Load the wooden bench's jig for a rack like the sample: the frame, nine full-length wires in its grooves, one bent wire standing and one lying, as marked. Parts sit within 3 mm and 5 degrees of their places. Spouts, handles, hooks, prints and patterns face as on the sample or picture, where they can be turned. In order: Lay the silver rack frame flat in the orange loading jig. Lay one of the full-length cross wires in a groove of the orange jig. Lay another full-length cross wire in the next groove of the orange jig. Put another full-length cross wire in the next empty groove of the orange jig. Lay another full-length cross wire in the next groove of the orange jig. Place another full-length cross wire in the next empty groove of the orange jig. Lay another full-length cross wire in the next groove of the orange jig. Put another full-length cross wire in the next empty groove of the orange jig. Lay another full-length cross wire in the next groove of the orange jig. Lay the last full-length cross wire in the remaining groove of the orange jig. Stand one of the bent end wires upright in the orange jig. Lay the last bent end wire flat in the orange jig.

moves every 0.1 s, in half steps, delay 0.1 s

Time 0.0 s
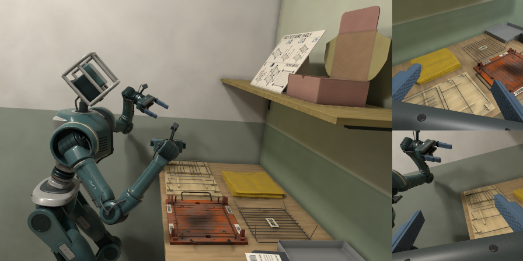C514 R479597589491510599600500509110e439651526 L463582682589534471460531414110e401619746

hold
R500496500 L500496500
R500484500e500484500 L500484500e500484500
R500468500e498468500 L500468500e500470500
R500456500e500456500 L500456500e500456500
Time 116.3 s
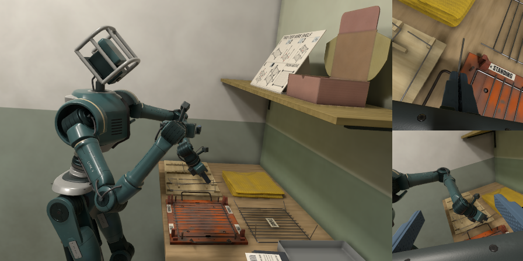C514 R495571550511510599599500488110e443625496 L531655624559578521534500406002e485589685

L533494390498534500500
L533496390498534502500
L530496393500534502500
L528496397500532500500
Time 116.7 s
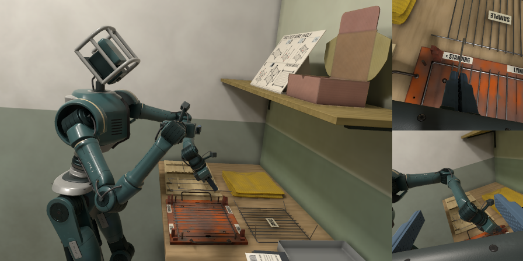C514 R495571550511510599599500488110e443625496 L538654600561579505509499400002e491589670

L526496407498530500500e509494439
L519498430498522500500
L513496451498516500500
L506498475
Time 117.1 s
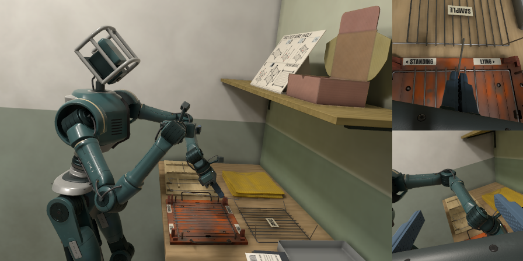C514 R495571550511510599599500488110e443625496 L543653582561579493489499401002e493588657

L503500492500502500500
L500500500
hold
hold
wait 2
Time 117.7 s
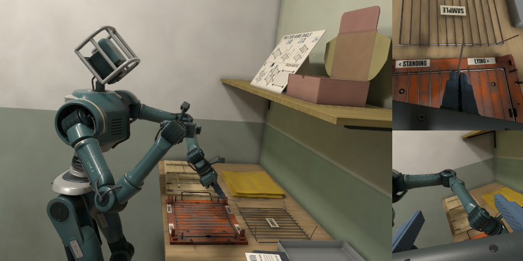C514 R495571550511510599599500489110e443625496 L544653580561579491487499401002e493588655

B500496503
B499490506
B499485509
B499481512
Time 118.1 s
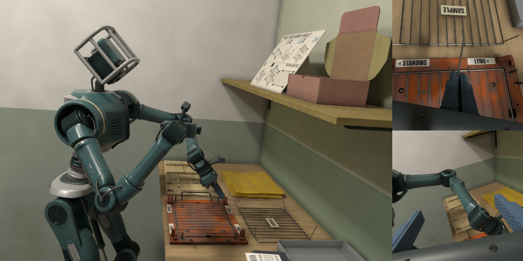C514 R495571549510510599599500490110e443625495 L544653579561579492488499401002e492588654

B499477515
B498473518
B498470519
B498467521
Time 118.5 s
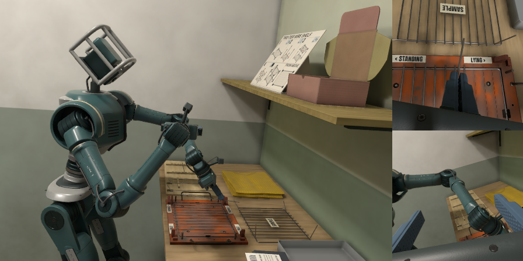C514 R496571543505510599600500495110e446625487 L542653575562579495493499400002e488588648

B498465522
B498464523
B498464523
B498464523
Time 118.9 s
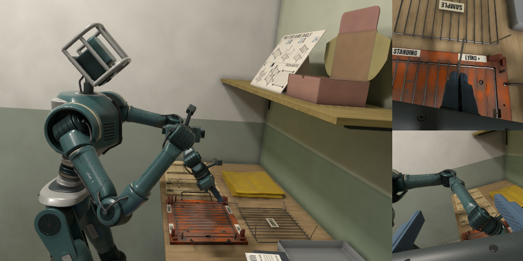C514 R496571535498510599600500501110e451625476 L541652570562579499500499400002e481588639

B498465523
B498467522
B498469521
B499471519
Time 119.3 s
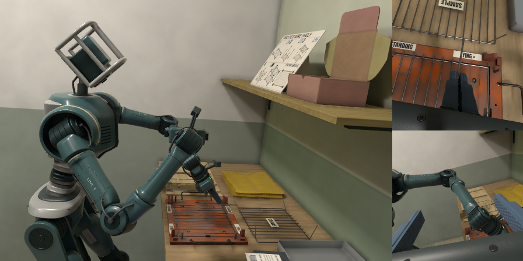C514 R498571527492510599600500508110e456625465 L540652565562579503507499400002e475588630

B499474516
B499479513
B498483511
B499487508
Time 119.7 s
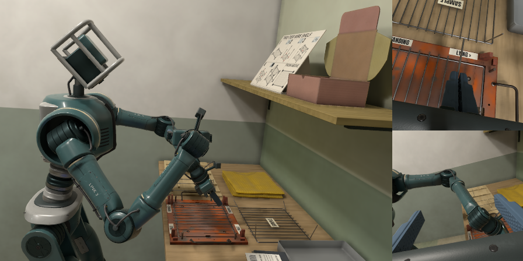C514 R499571521487510599599500513110e461625456 L539653561562579506512499401002e472588622

B499492505
hold
hold
hold
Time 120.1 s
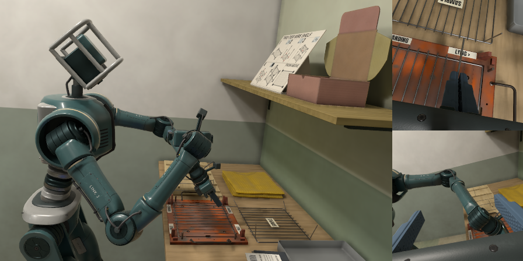C514 R499571519486510598599500514110e463625454 L539653560561579507513499401002e470588620

hold
hold
L500516500
L500532500
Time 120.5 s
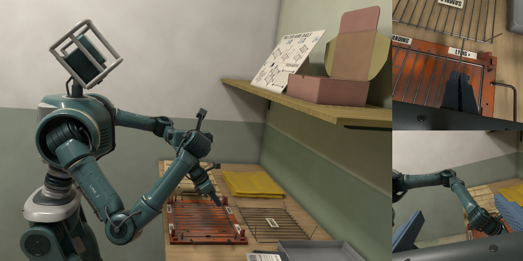C514 R499571519486510598599500514110e463625454 L539653560562579507513499401002e470588620

L500544498
L500550498
L500544500
L500532500
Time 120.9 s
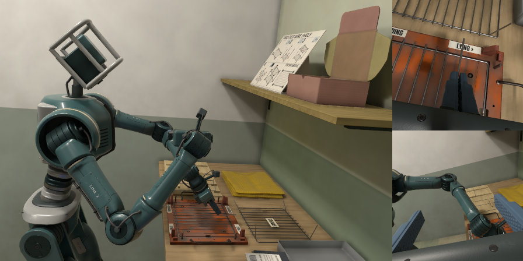C514 R499571519486510598599500514110e463625454 L539663560561579507513499401002e470594618

L498518500
L498506500
hold
hold
hold
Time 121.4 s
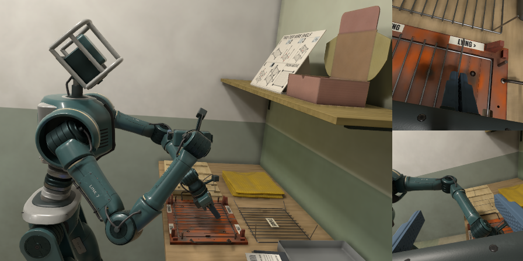C514 R499571519486510598599500514110e463625454 L539666560561579507513499401002e469596617

L500512502498500498500
L499526504
L500536502
L500538500
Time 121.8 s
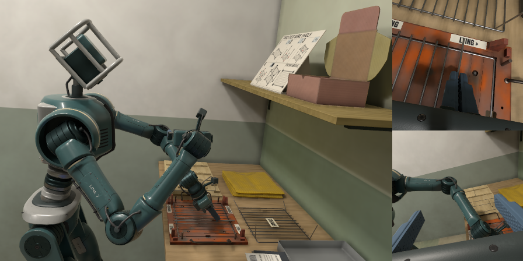C514 R499571519486510598599500514110e463625454 L539670561562578507513498401002e469598617

L500532500
L500522502
L500512500
L500506500500500500510
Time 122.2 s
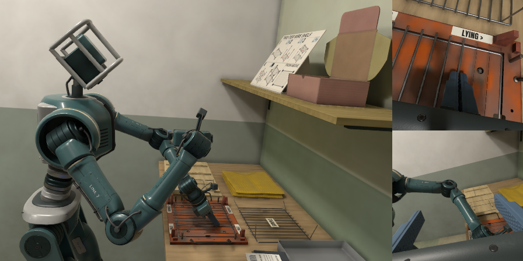C514 R499571519486510598599500514110e463625454 L539676561562578507513498401002e468602615

L500502500500500500506
hold
hold
hold
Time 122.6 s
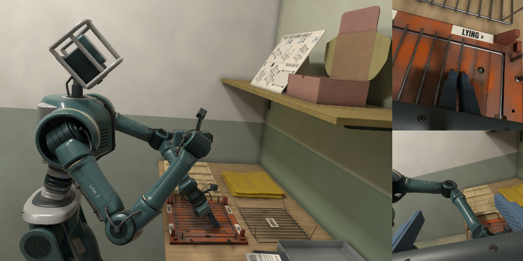C514 R499571519486510598599500514110e463625454 L539676561562578507513498401006e468602615

hold
hold
hold
hold
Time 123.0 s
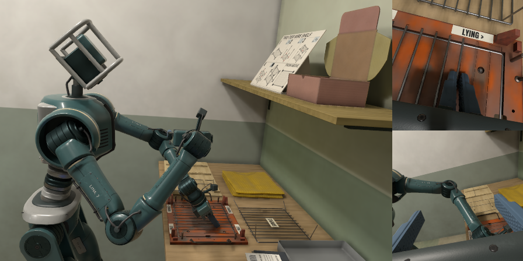C514 R499571519486510598599500514110e463625454 L539676561562578507513498401006e468602615

hold
hold
hold
hold
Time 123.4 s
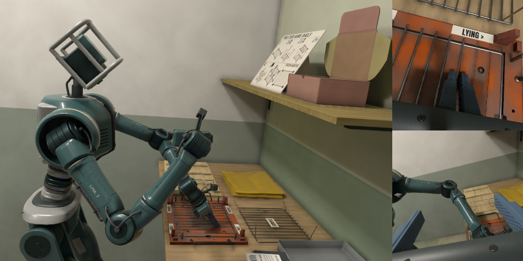C514 R499571519486510598599500514110e463625454 L539676561562578507513498401006e468602615

hold
hold
hold
L500480500500500500505
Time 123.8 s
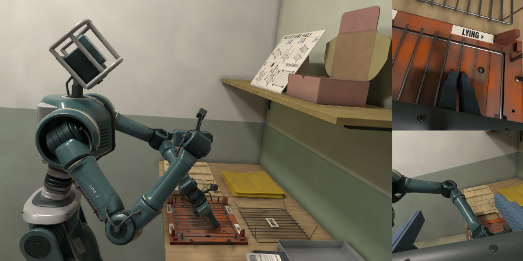C514 R499571519486510598599500514110e463625454 L539676561562578507513498401006e468602615

L500456502e506470517
L497440520e505458533
L496436542500500500500e496458554
L494456570e486466569
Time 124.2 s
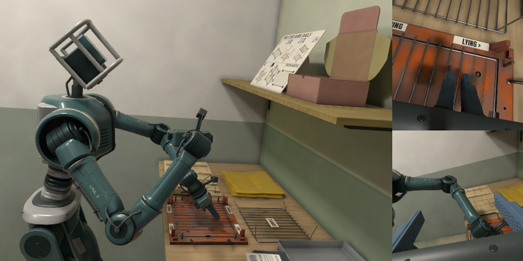C514 R499571519486510598599500514110e463625454 L538666564562578506513498401011e469597619

L490480594e471476583
L488496603500502498500e463484583
L486500603e458486579
L486502605e455488572
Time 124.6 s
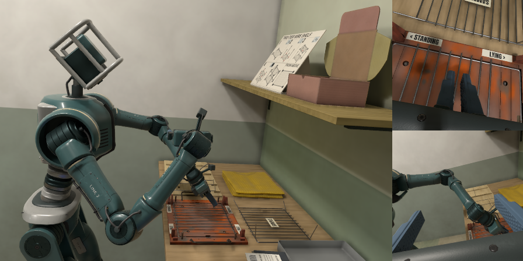C514 R499571519486510598599500514110e463625454 L536662584563577506512498401011e463591636

L488500605502500498500e454486566
L488500605e450488561
L488502605e447486559
L486502605500500498500e448484553
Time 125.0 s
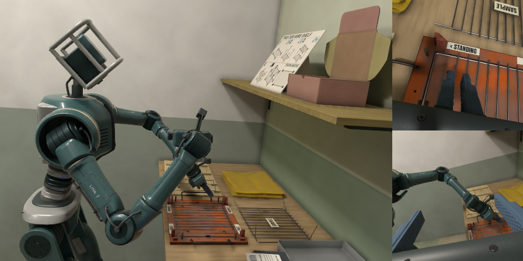C514 R499571519486510598599500514110e463625454 L533662607564576507512498401011e452588651

L486500603
L488500603
L488500603
L488502605502500498500e455484530
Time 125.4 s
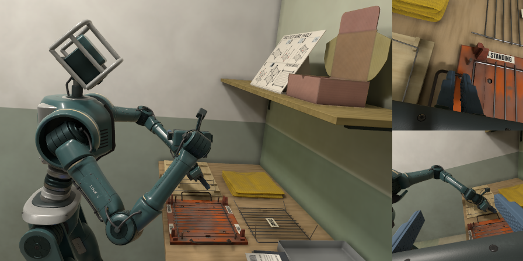C514 R499571519486510598599500514110e463625454 L530662630565576507512498401011e440585661

L486502605
L486500605
L488500605500500498500
L488500603e476482513
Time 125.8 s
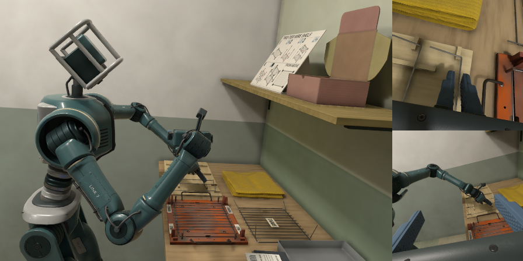C514 R499571519486510598599500514110e463625454 L528662654566575507512499401011e431582667

L487502601500502500500e480484509
L487500597e483496508
L488502591e485510506
L491500588500500498500e481522505
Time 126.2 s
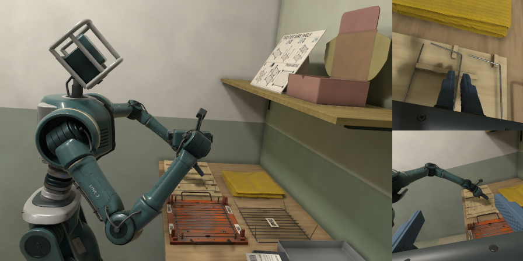C514 R499571519486510598599500514110e463625454 L525662676567574507511499401011e426580670

L489502585e483532504
L490510567
L493516545
L499514522502502498500
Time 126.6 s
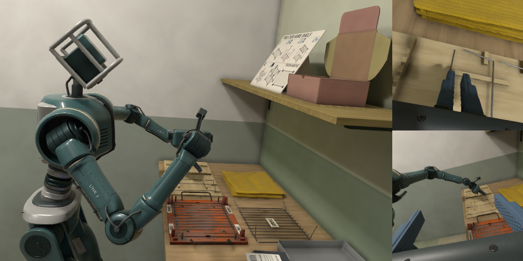C514 R499571520486510598599500514110e463625454 L523663693568573507512499401011e422586670

hold
hold
hold
hold
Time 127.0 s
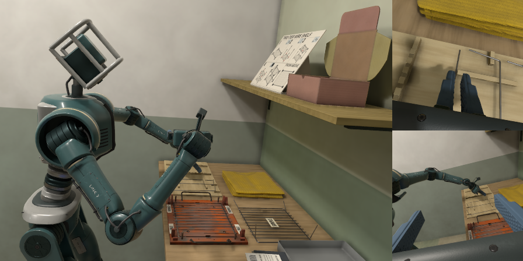C514 R499571519486510598599500514110e463625454 L523664695568573508511500401011e423588670

L498516500499500506500
L494530499499500510500
L494540499499500508500
L496542499
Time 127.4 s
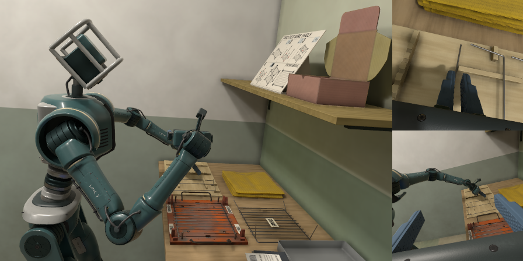C514 R499571519486510598599500514110e463625454 L522669694565576507511500401011e424589669

L498536500500500502500
L500524500
L500514500
hold
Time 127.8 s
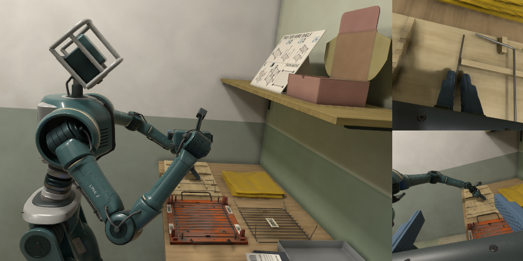C514 R499571519486510598599500514110e463625454 L522676694564577507511500401011e427594667

hold
L500500498500500500489
hold
hold
